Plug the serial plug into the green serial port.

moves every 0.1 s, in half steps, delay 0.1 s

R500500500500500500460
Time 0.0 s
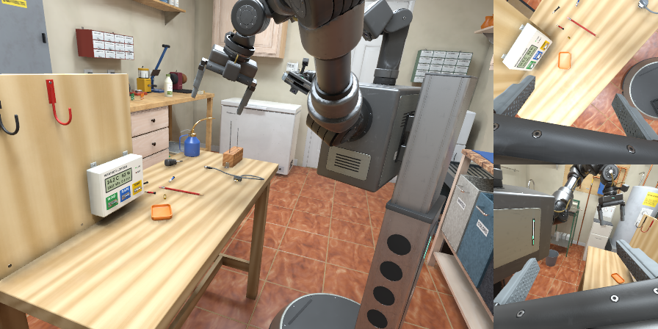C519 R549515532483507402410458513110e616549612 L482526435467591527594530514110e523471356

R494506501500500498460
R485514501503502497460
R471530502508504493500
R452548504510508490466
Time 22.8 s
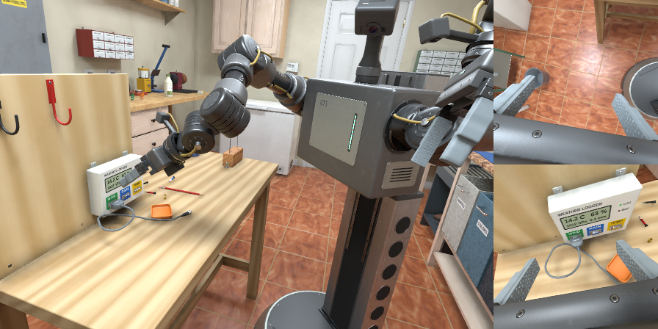C519 R437572420428563528535499594110e496498451 L562526338461591483530530591110e651471338

done
